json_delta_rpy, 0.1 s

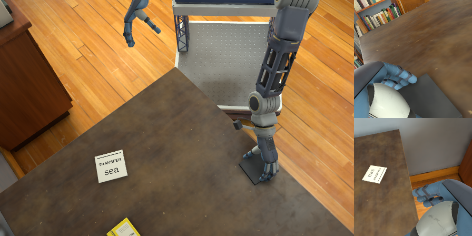R 564 -272 1045, 61 44 -66, 19 -89 -42, 81, tips 13 -10 103, 18 89 104, 3 90 105, -11 90 102. L 869 90 794, 34 -33 -88, -80 -60 -8, 77, tips 13 10 104, 18 -77 105, 3 -84 105, -9 -84 101. Camera 1294 -37 1911, -46 -11 -88, -9 99 -8

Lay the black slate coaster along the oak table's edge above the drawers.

{"left": {"grip": 0.77}}
